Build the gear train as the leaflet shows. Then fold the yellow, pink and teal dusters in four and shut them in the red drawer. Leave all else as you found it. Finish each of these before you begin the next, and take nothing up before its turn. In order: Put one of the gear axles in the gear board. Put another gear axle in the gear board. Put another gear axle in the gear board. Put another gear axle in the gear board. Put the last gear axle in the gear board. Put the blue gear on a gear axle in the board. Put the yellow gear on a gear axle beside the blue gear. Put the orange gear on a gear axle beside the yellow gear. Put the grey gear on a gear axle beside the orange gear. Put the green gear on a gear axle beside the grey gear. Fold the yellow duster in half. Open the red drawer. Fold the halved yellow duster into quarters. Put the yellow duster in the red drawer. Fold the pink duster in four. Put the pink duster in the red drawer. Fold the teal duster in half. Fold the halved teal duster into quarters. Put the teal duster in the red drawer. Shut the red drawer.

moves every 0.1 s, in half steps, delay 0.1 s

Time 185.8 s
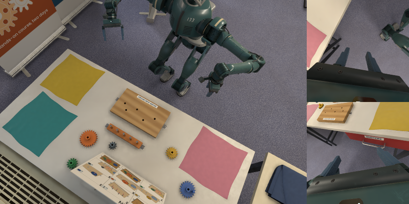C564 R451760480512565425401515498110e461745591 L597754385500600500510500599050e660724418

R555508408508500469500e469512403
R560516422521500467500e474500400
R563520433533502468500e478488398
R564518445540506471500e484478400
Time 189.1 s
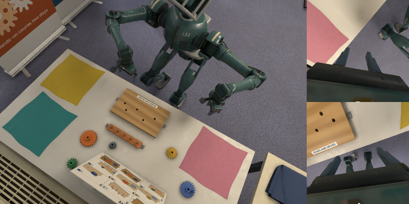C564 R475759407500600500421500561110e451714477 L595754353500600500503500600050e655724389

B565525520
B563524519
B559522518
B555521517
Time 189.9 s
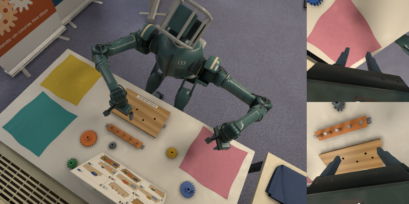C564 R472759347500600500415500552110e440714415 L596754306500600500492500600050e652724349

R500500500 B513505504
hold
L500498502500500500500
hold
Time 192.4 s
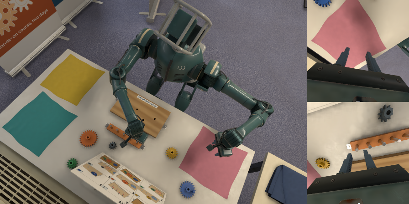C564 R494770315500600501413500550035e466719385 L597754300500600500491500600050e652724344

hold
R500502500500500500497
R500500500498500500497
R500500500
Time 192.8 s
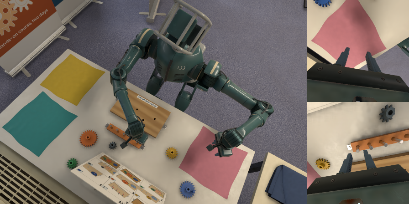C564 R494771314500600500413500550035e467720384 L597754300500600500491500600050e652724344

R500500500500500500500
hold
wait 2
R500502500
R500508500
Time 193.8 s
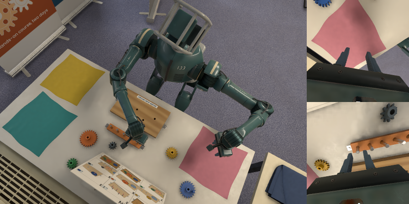C564 R494773314500600500413500550032e467721384 L597754300500600500491500600050e652724344

R498530498
R498526500
R500518500
R500510500
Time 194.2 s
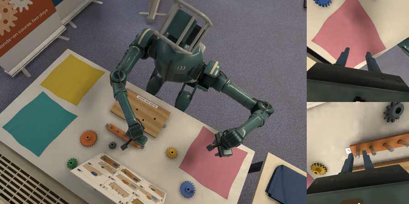C564 R494779314500600500413500550028e466724384 L597754300500600500491500600050e652724344

R500504500
hold
hold
R500500500500500500472
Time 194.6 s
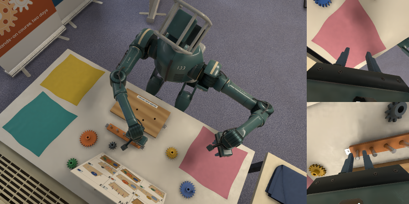C564 R494781314500600500413500550028e466725384 L597754300500600500491500600050e652724344

hold
hold
hold
hold
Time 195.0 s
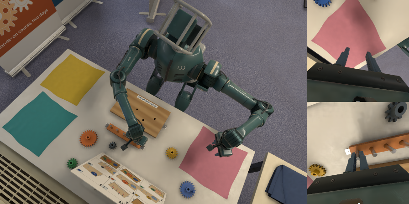C564 R494781314500600500413500550011e466725384 L597754300500600500491500600050e652724344

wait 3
R500496500
R500490500
R500480500
R500472500
R500468500
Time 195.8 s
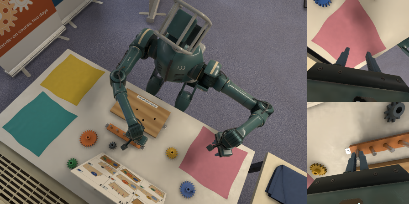C564 R494779314500600500413500550011e466724384 L597754300500600500491500600050e652724344

R502468500
R506468506
R511470517
R522476532
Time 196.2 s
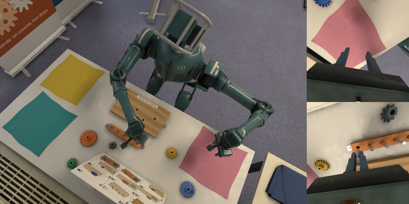C564 R494772314500600500413500550011e467720385 L597754300500600500491500600050e652724344

R532482547
R541492561
R547498572
R550500576
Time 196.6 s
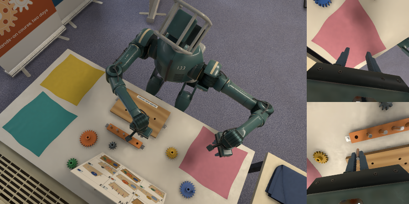C564 R500768324500600500413500550011e461718388 L597754300500600500491500600050e652724344

R554502576
R554504576
R550504574
R541508563
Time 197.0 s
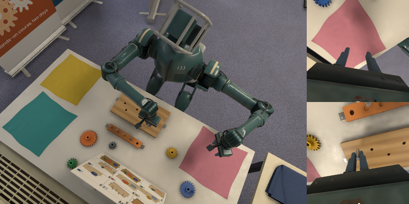C564 R511769340500600500413501550011e455716391 L597754300500600500491500600050e652724344

R534512549
R522518532
R513520519
R507516511500500502500
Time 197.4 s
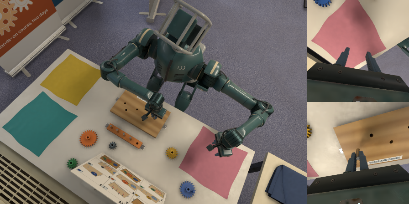C564 R518771351501600500413501550011e454716392 L597754300500600500491500600050e652724344

R504510504
hold
R500502500
hold
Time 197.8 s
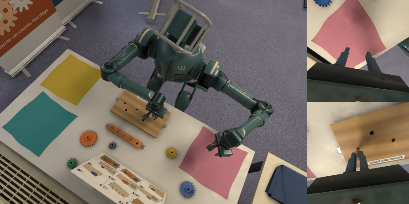C564 R519774352500600500413500550011e455717392 L597754300500600500491500600050e652724344

hold
R500502500
R500506502
R502510502
R502510502
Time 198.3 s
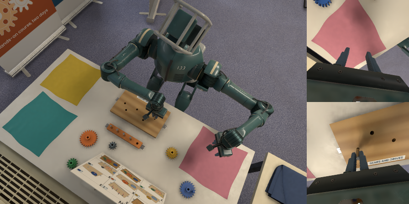C564 R519775353500600500413500550011e455717392 L597754300500600500491500600050e652724344

R500508500
R500506500
hold
hold
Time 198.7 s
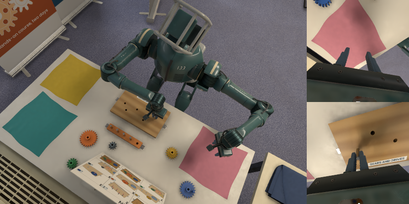C564 R519776353500600500413500550011e455718392 L597754300500600500491500600050e652724344

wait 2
R500502500
R500504500
R498506500
R498508500
R500510500
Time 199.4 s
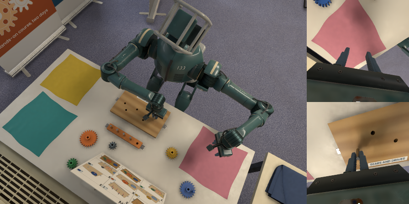C564 R519777353500600500413500550011e455719392 L597754300500600500491500600050e652724344

R500510500
R500508500
R500508500
R500508500
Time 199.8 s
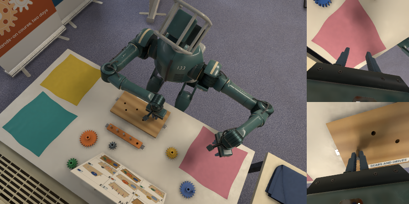C564 R519779353500600500413500550011e454720391 L597754300500600500491500600050e652724344

R500506500
R500504500
hold
R500502500
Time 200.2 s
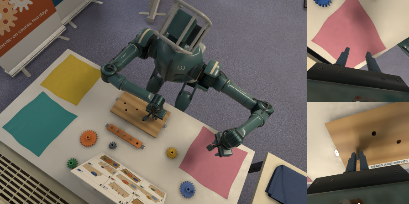C564 R519780353500600500413500550011e454720391 L597754300500600500491500600050e652724344

hold
hold
hold
R500502500
hold
R500504500
hold
R500506500
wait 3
R500508500
R500510500
R500512500
hold
R500514500
hold
hold
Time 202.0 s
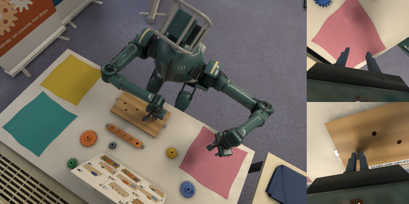C564 R519781353500600500413500550011e454721391 L597754300500600500491500600050e652724344

R500512500
R500510500
R500508500
R500506500
R500502500
R500500500
R500498500
hold
hold
R498498500
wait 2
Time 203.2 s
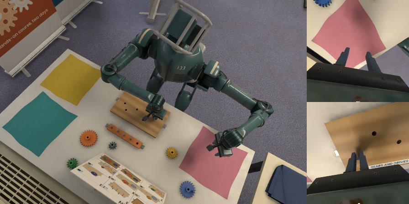C564 R519780353500600500413500550011e454721391 L597754300500600500491500600050e652724344

R500502500
R500504500
R500508500
R500508500
R500512500
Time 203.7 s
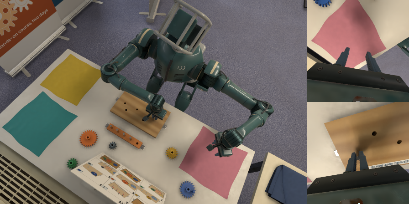C564 R519781353500600500413500550011e454721391 L597754300500600500491500600050e652724344

R500514500
R500518500
R500520500
R500522500
R500524500
hold
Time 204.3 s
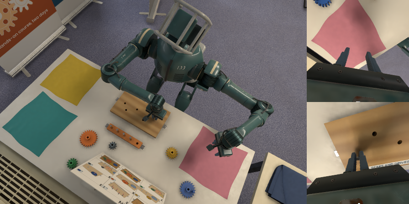C564 R519781353500600499413500550011e454721391 L597754300500600500491500600050e652724344

hold
R500516502
R500514502
R500510502
R500508500
R500504500
R500502502
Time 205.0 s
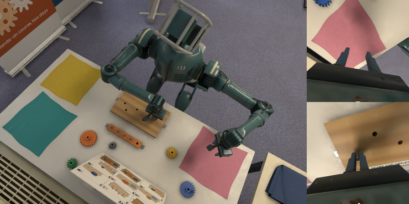C564 R519782353500600499413500550011e454721391 L597754300500600500491500600050e652724344

R500500502
R500498500
R500498500
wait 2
R500498500
hold
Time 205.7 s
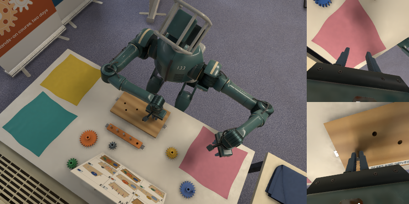C564 R519782353500600500413500550011e454721391 L597754300500600500491500600050e652724344

R500498500
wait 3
R500502500
R500504500
R500506500
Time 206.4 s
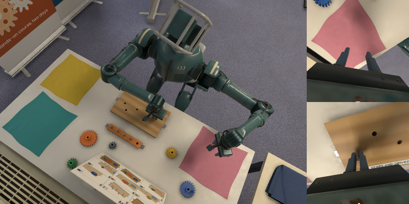C564 R519781353500600500413500550011e454721391 L597754300500600500491500600050e652724344

hold
R500504500
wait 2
R500504500500500500517
hold
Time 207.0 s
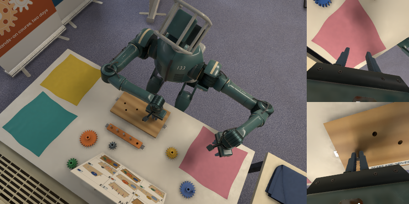C564 R519782353500600500413500550011e454721391 L597754300500600500491500600050e652724344

hold
hold
hold
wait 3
R500494500
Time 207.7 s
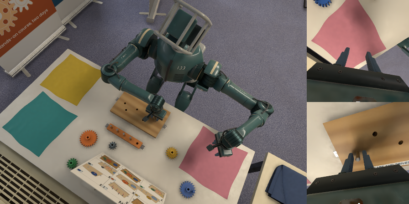C564 R519782353500600500413500550028e454722391 L597754300500600500491500600050e652724344

R500484500
R500470500
R498458500
R492450493
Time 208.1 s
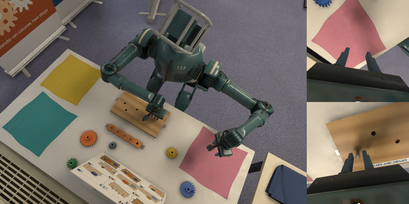C564 R519778353500600500413500550028e454720391 L597754300500600500491500600050e652724344

R485452487
R470460472
R455470458
R442482449
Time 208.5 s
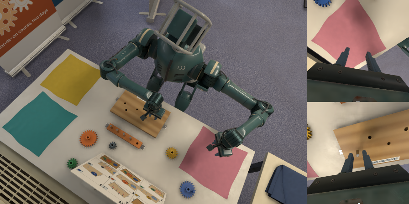C564 R514769348500600500413500550028e454716393 L597754300500600500491500600050e652724344

R436494445
R432502445500500500500
R432504443
R434504443
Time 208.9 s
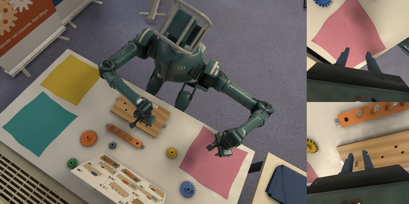C564 R501767337500600500413500550028e452716394 L597754300500600500491500600050e652724344

R436504445500500500500
R444506449
R453510456
R467514465
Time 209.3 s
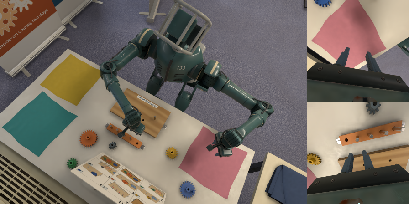C564 R488768325500600501413500550028e454718392 L597754300500600500491500600050e652724344

R480518474
R487522481
R493524487
R496528494
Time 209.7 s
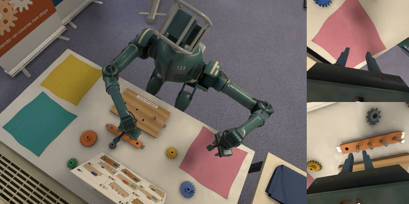C564 R484772320500600500413500550028e456720390 L597754300500600500491500600050e652724344

R498530496
R500530498
R500526500
R500520500
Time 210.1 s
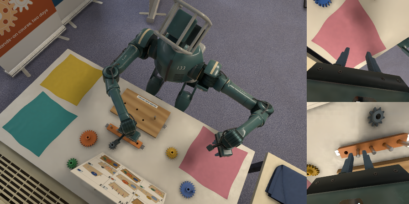C564 R484778319500600500413500550028e457723389 L597754300500600500491500600050e652724344

R498512500
R500506500
hold
hold
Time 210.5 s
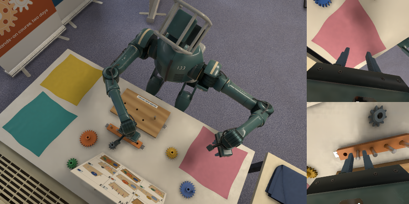C564 R484781319500600500413500550028e456725389 L597754300500600500491500600050e652724344

hold
R500498500500500500472
hold
hold
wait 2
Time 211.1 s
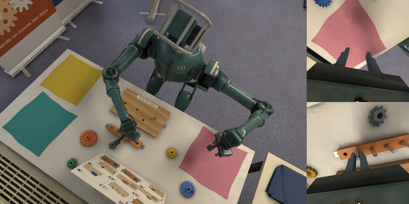C564 R484781319500600500413500550012e456725389 L597754300500600500491500600050e652724344

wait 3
R500496500
R500490500
R500480500
R500472500
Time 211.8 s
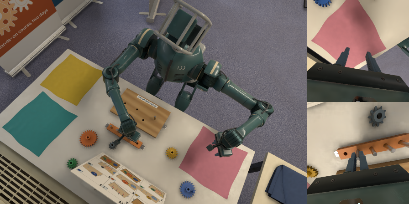C564 R484779319500600500413500550011e456724390 L597754300500600500491500600050e652724344

R500468500
R502466500
R502460502
R504456506
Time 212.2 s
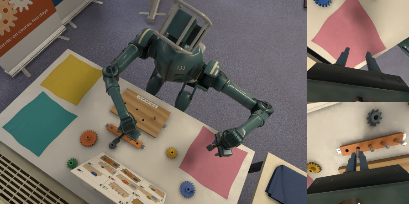C564 R484772319500600500413500550011e457721390 L597754300500600500491500600050e652724344

R511458519
R517464533
R530478552
R539490569
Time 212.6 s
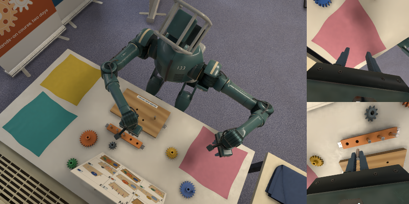C564 R487764324500600500413500550011e455717392 L597754300500600500491500600050e652724344

R544498580
R544500580e470490528
R541506571e478490522
R535514561
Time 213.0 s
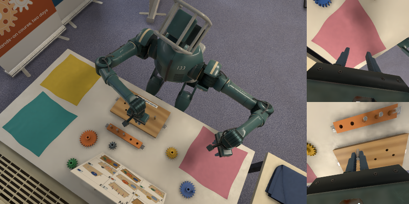C564 R496764341500600500413500550011e448715398 L597754300500600500491500600050e652724344

R525524544
R518530529
R511532517
R505530508
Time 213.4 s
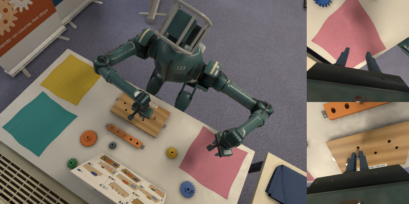C564 R501769349500600500413500550011e445716400 L597754300500600500491500600050e652724343

R502528504
R502526502
R500518500
R500512498
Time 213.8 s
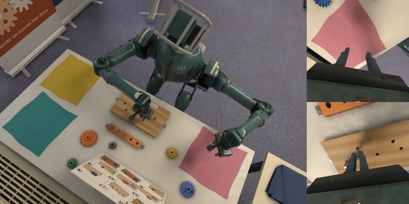C564 R501775350500600500413500550011e444718400 L597754300500600500491500600050e652724343

hold
R500502500
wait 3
R500502500
R500504500
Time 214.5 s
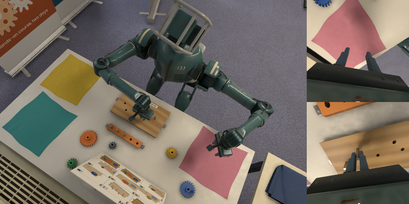C564 R501776350500600500413500550011e444719400 L597754300500600500491500600050e652724343

R500506500
R500508500
R500510500
R500510500
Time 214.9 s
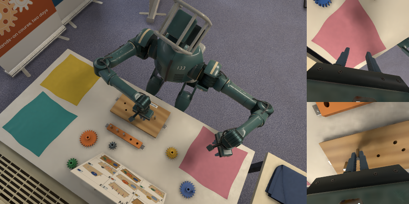C564 R501777350500600500413500550011e444720400 L597754300500600500491500600050e652724343

R500510500
R500510500
R500510500
R500510500
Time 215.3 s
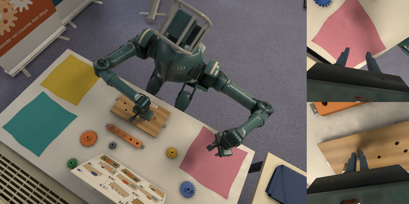C564 R501779350500600500413500550011e444721400 L597754300500600500491500600050e652724343

R500512500
R500510500
R500510500
R500512500
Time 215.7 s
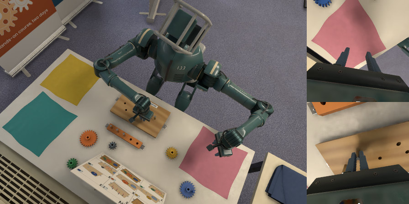C564 R501781350500600500413500550011e444722399 L597754300500600500491500600050e652724343

hold
R500512500500500500500
hold
hold
R500512500500500500517
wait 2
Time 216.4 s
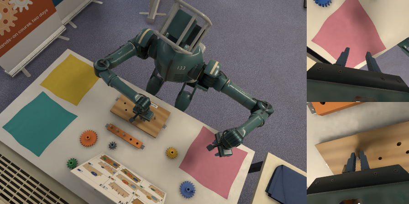C564 R501782350500600500413500550019e444722399 L597754300500600500491500600050e652724344

hold
hold
hold
R500492500
R500482500
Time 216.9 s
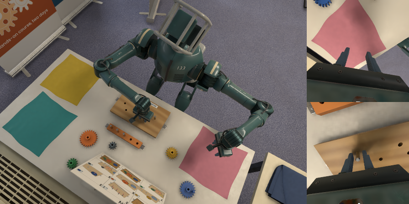C564 R501782350500600500413500550028e444723399 L597754300500600500491500600050e652724343

R500466500
R498454498
R489448489
R478450478
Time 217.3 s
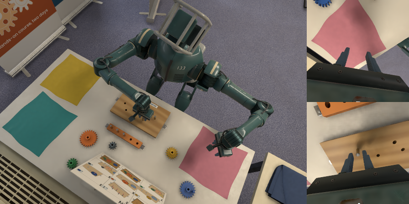C564 R501775350500600500413500550028e444719400 L597754300500600500491500600050e652724343

R461462465
R448476452
R434490445
R428500442
